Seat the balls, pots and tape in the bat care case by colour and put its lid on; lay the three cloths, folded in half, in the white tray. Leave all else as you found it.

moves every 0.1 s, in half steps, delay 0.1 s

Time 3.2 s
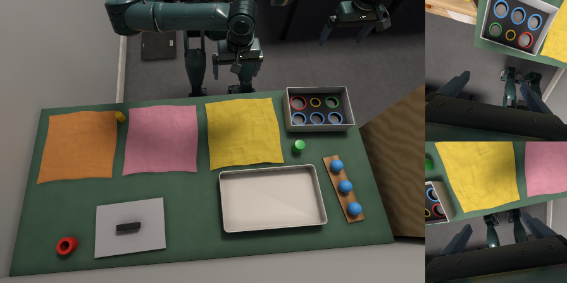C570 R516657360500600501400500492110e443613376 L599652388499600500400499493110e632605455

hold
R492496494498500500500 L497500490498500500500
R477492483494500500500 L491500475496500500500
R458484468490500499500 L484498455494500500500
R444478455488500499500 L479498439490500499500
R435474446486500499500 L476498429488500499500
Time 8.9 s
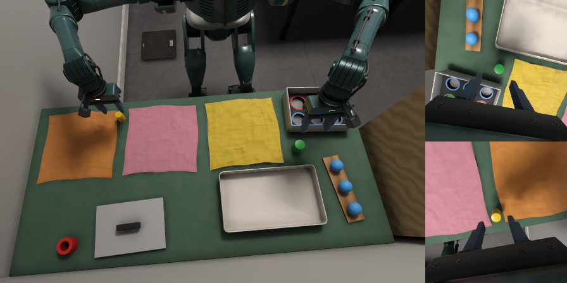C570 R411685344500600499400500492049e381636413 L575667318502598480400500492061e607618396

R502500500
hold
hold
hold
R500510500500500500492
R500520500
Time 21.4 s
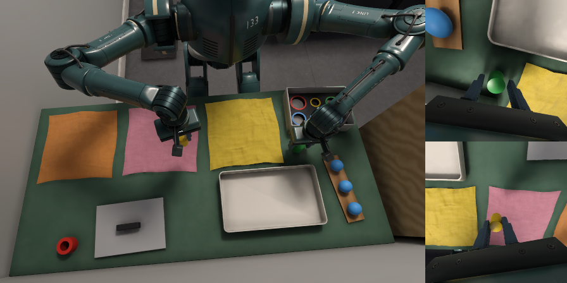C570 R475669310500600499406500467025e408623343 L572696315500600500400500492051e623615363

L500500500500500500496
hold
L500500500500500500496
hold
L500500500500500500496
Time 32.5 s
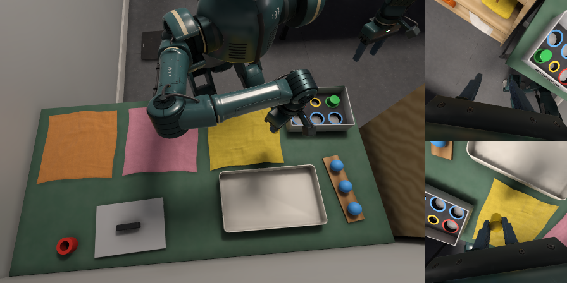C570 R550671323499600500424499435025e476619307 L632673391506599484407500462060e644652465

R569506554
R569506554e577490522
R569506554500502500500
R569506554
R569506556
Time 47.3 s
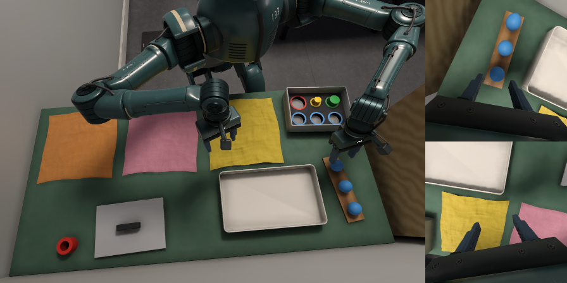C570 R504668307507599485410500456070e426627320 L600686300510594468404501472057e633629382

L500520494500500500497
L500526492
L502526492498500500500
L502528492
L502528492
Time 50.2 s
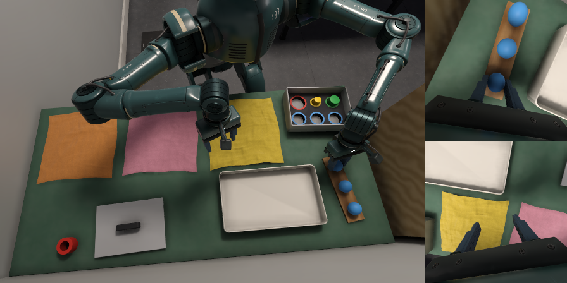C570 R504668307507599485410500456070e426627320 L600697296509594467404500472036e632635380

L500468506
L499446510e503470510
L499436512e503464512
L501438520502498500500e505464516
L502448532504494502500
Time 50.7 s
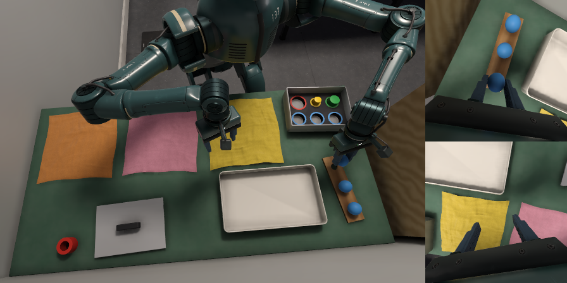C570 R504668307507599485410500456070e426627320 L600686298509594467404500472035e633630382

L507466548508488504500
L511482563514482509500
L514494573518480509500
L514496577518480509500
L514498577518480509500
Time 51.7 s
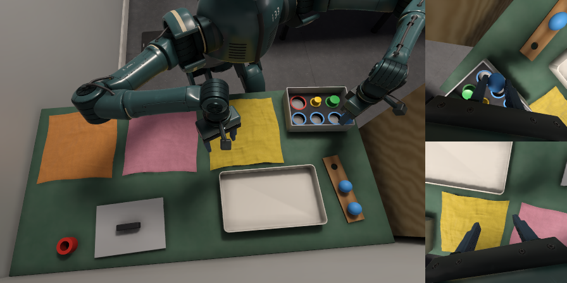C570 R504668307507599485410500456070e426627321 L607679333503600494418499442035e644626401

L508522546512488505500e513510527
L503530522e507510512
L500530506
L502526502
L502514500
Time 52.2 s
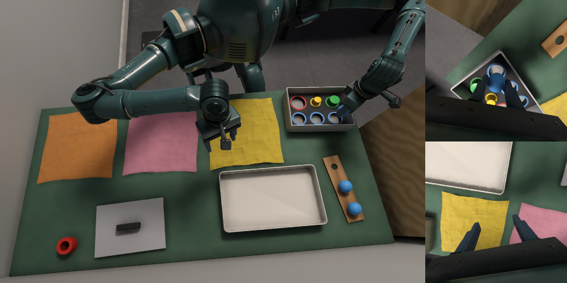C570 R504668307507599485410500456070e426627320 L608685342501600500423500436035e647628407

hold
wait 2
L500502500
L500506500
L500510498
L500510498
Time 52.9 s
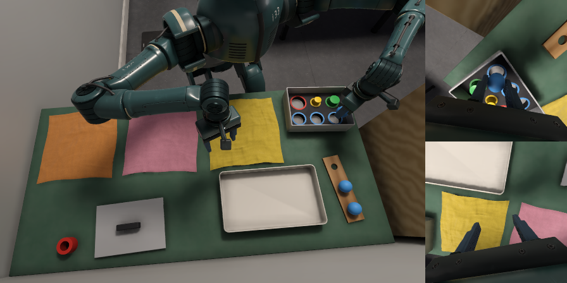C570 R504668307507599485410500456070e426627320 L608686342501600500423500437035e647629407

L500510498
L498512500
L498512500
L500512500
L500512500
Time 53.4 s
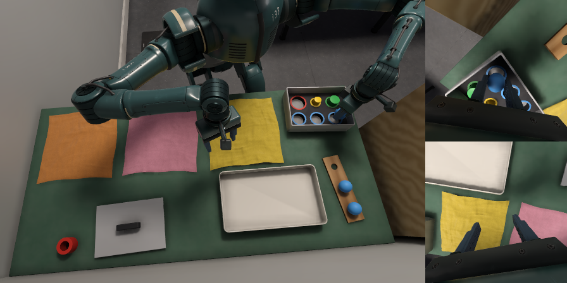C570 R504668307507599485410500456070e426627320 L608689341501600500423500437035e647630406

L500512500
L500512500
L500512500
L500512500
L500512500
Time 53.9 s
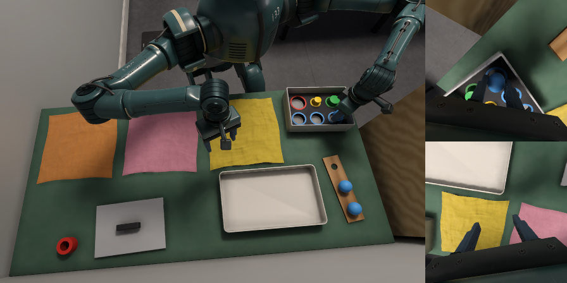C570 R504668307507599485410500456070e426627320 L608692341500600500423500437035e647631406

L500512500
L500512500
L500512498
L500510498
L502508500
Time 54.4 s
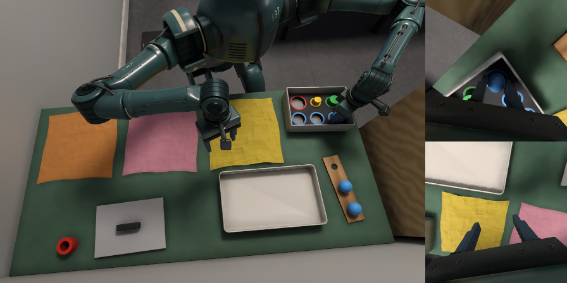C570 R504668307507599485410500456070e426627320 L608696341500600500423500437035e647633406

hold
hold
L500500500
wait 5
L500500500500500500511
hold
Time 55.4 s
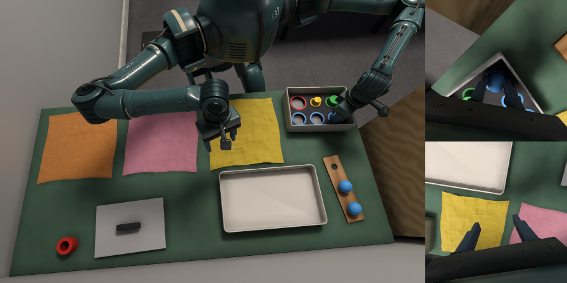C570 R504668307507599485410500456070e426627320 L608696341500600500423500437035e647633406

hold
hold
hold
hold
L500484502
L500466502
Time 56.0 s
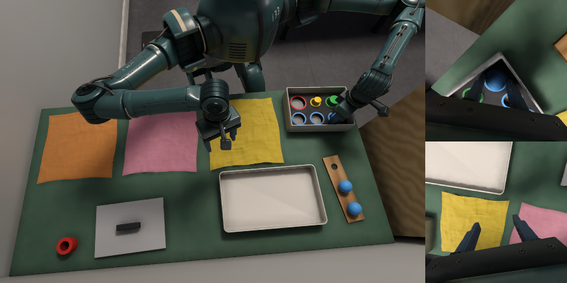C570 R504668307507599485410500456070e426627320 L608696341500600500423500437046e647633406

L500442500
L500430498500500500512
L499430490
L497446476496504498500
L494468454490508495500
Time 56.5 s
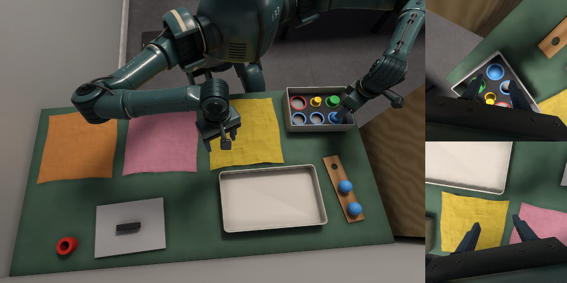C570 R504668307507599485410500456070e426627320 L608682341501600500423500437056e647628406

L494488434486514491500e480484461
L490500421484516491500
L491502415482516491500
L490504417482516491500
L490504417483516489500
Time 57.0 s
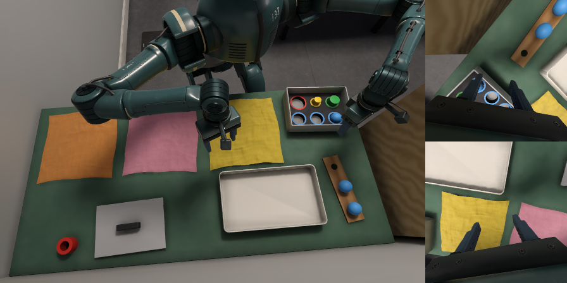C570 R504668307507599485410500456070e426627320 L606678322506599486415498447058e641625396

L491504415483516489500
L491504415482516491500
L491504415480516491500e470502458
L490506417482514491500
L492508417482516491500
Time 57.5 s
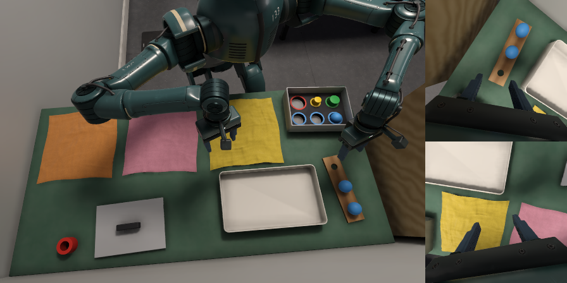C570 R504668307507599485410500456070e426627320 L603680300512595470408499460058e634627384

L492514423482514491500
L497524442488510493500
L502532462
L505532478
L505524488
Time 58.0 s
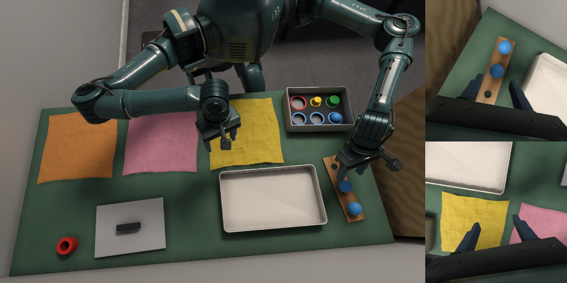C570 R504668307507599485410500456070e426627320 L602685284513591460405500468058e627631375

L500512494
L500504498
hold
hold
L502510496500500500497
L503520490
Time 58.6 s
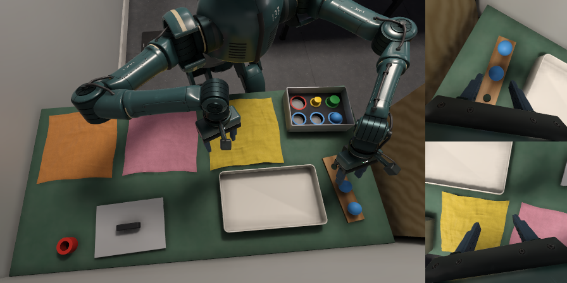C570 R504668307507599485410500456070e426627320 L602688283513591460405500468058e626633374

L503526488500500500497
L503524490
L505524490e492508492
L503522488e492508494
L503522488e492510494
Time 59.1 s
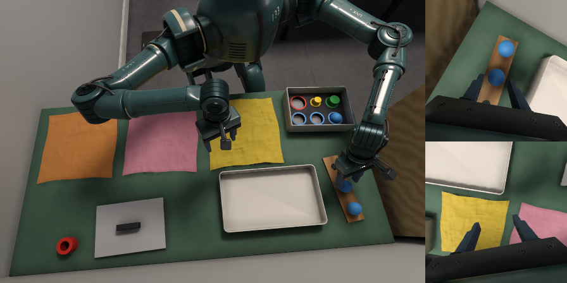C570 R504668307507599485410500456070e426627321 L603693281513591460405500468052e625636372

L503522490e494510496
L502516494500500500497
L500506498498500500497
hold
hold
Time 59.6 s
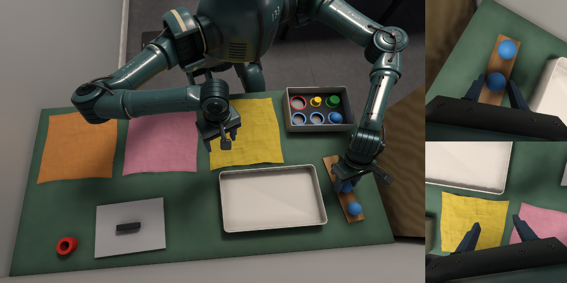C570 R504668307507599485410500456070e426627320 L604698278513591460405500468049e623638371

hold
hold
L500498500500500500497
hold
L500500500500500500497
hold
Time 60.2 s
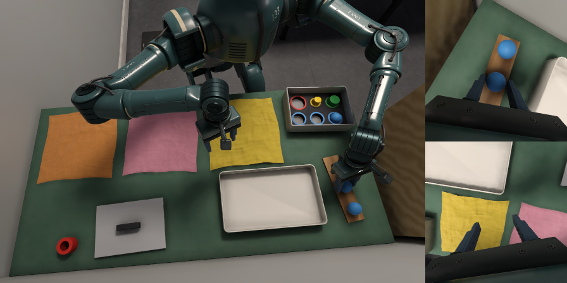C570 R504668307507599485410500456070e426627320 L604698279513590459405499468046e624638371

L500500500500500500497
hold
L500500500500500500497
hold
hold
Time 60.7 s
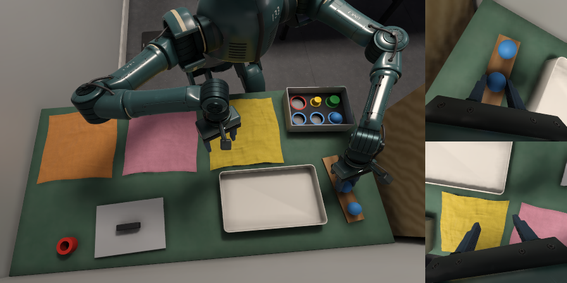C570 R504668307507599485410500456070e426627321 L604697279513590459405500468039e624638371

L500500500500500500497
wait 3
L500500500500500500497
L500500500500500500496
L500500500500500500508
hold
L500500500500500500508
hold
hold
L500484502
L500464506
L499440510
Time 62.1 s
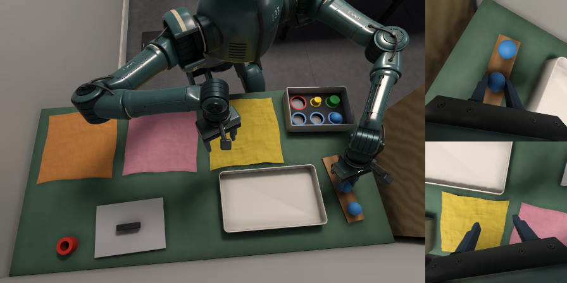C570 R504668307507599485410500456070e426627320 L604697279513590459405500468035e624637371

L499430516502498500500
L495434528504498500500
L492452544508498502500
L489472563512498505500e524470531
L486488577516496507500
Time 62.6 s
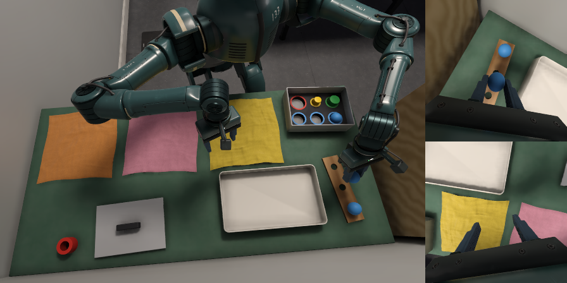C570 R504668307507599485410500456070e426627320 L603681285513591462405500467035e627630375

L484498583518496507500
L481500585520496507500
L481500587518496507500
L481500587518496507500
L483500587518496507500e522490533
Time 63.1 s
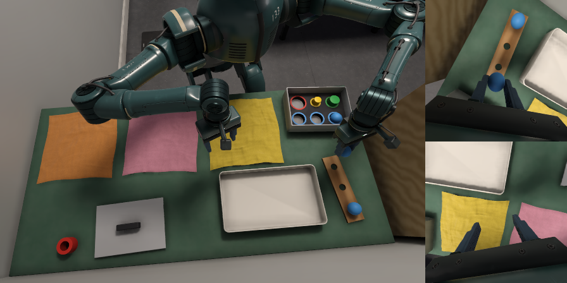C570 R504668307507599485410500456070e426627321 L599679306509597476407500464035e634626384

L481500585520496507500e520490533
L481498585520496507500e518494531
L481500585520494509500e520498533
L483502585518494509500
L484508579518496507500
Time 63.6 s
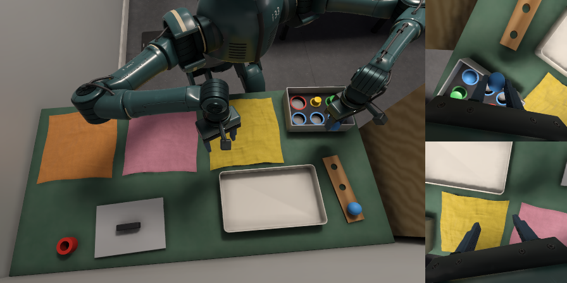C570 R504668307507599485410500456070e426627321 L594679329504600492408500460035e640625393

L489520555512498505500
L494530530
L497532512504500500500
L500526502502500500500
L500516498
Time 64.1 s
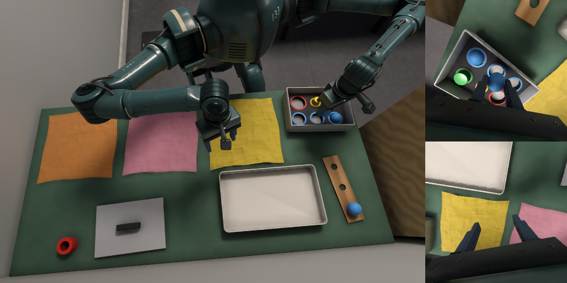C570 R504668307507599485410500456070e426627320 L592684342500600501409501459035e643627397

hold
hold
hold
L500502500
L500504500
L500508500
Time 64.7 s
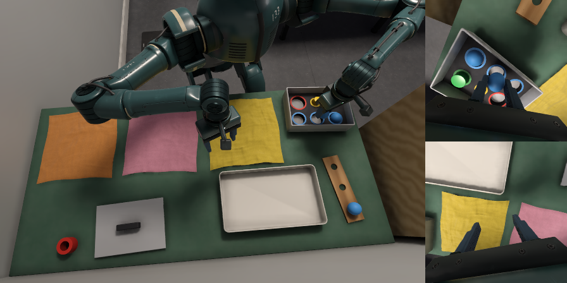C570 R504668307507599485410500456070e426627321 L592686341500600501409500459035e643628397

L500510500
L500512500
L500512500
L498512500
L498512500
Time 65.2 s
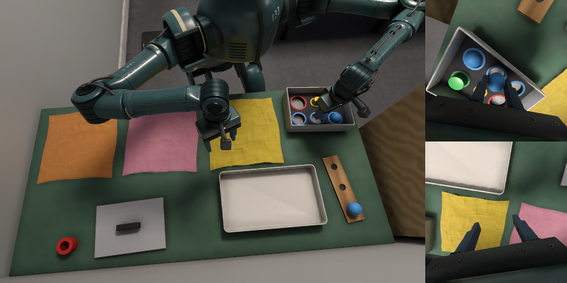C570 R504668307507599485410500456070e426627320 L592689341500600501409500459035e643630397

L500512500
L500512500
L500512500
L500512500
L500512500
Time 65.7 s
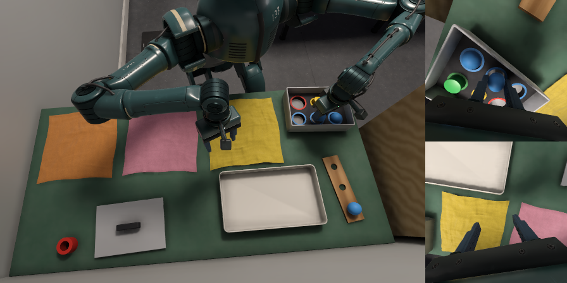C570 R504668307507599485410500456070e426627320 L592692341500600501409500459035e643631396

L500512500
L500512500
L500512500
L500512500
L500510500
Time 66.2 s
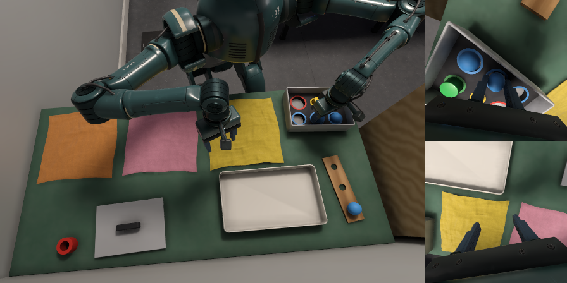C570 R504668307507599485410500456070e426627320 L592695341500600501409500459035e643633396

L500508500
L500506500
L500500500
hold
hold
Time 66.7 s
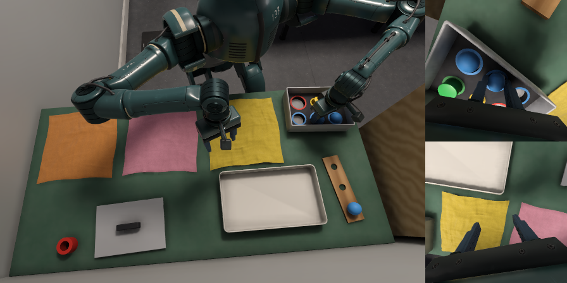C570 R504668307507599485410500456070e426627321 L592696341500600501409500459035e643633396

hold
hold
hold
L500500500500500500512
hold
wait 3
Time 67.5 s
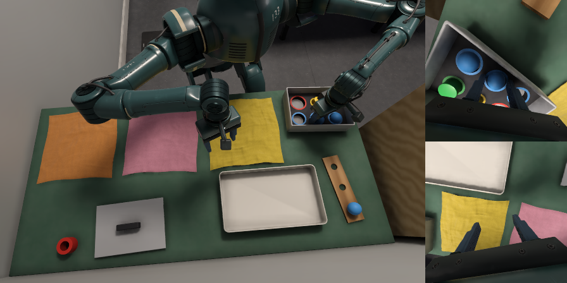C570 R504668307507599485410500456070e426627321 L592696341500600501409500459047e643633396

hold
L500484500
L500466500
L500442500
L500430500500500500512
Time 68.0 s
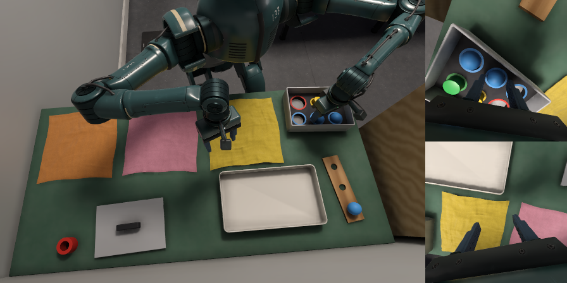C570 R504668307507599485410500456070e426627320 L592692341500600501409500459047e643632396

L501432490498500500500
L503444476496500498500
L508468454492502496500
L512486435486504493500e483488475
L514500423482504493500e483494473
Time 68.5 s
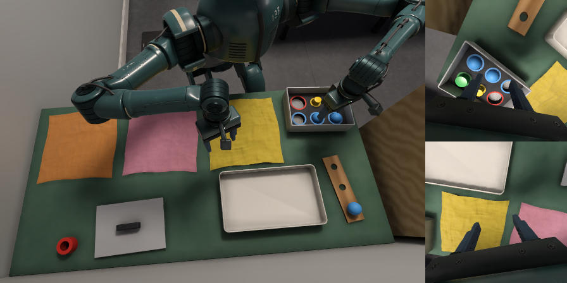C570 R504668307507599485410500456070e426627320 L593678335502600496409500459059e641626395

L516504419482504493500e482498471
L516506419482504493500
L514504419482502493500
L514504419480502493500
L516504419480504493500
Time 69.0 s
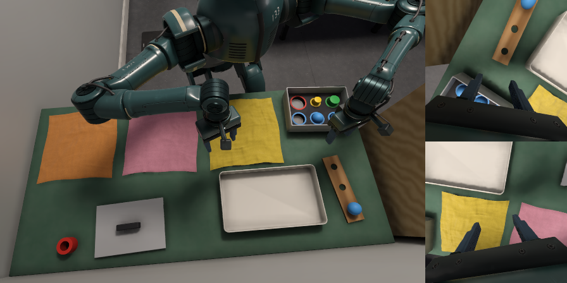C570 R504668307507599485410500456070e426627320 L597679313508598481408500462059e636626387

L516504417482504493500
L515504417482504493500e474502469
L515504417480504493500
L516502419480504491500
L516504419482502493500
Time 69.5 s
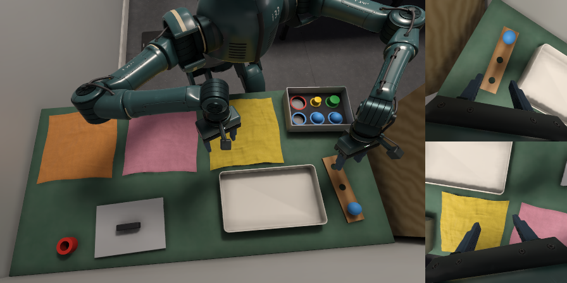C570 R504668307507599485410500456070e426627320 L600680292513593465406499465059e630628379

L514504419482502493500
L514508421480504493500
L514514425482504493500
L513524441488502495500
L508532462
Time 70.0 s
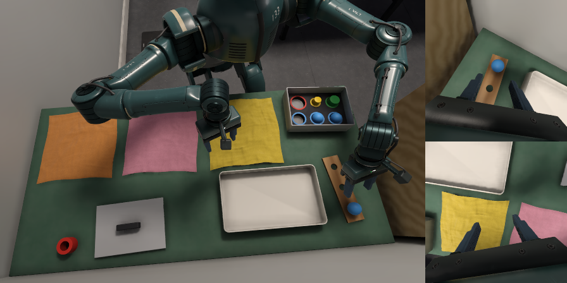C570 R504668307507599485410500456070e426627320 L604682271517586451405500468059e622633370

L505532478
L503524486
hold
L502504498
hold
